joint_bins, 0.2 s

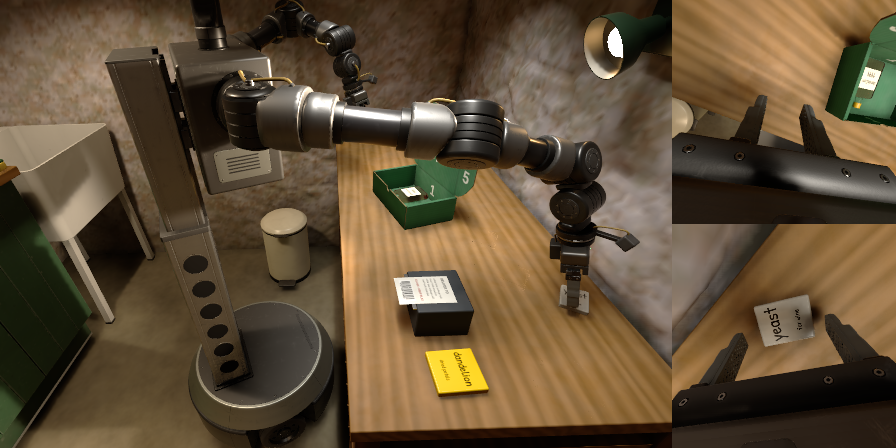R joints 90 38 -127 40 -57 13 -24, 644 -602 40, 15 -23 -96, -82 -57 0, 93. L joints 111 36 -113 114 -59 0 -18, 539 194 181, 24 -20 -95, -13 -98 17, 40. Torso joints 719. Base. Camera -48 -907 598, 32 76 -56, 91 -40 -2

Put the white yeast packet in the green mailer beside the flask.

120 125 127 118 134 132 126 212 128 129 128 130 128 127 129 93 128 128 128 128
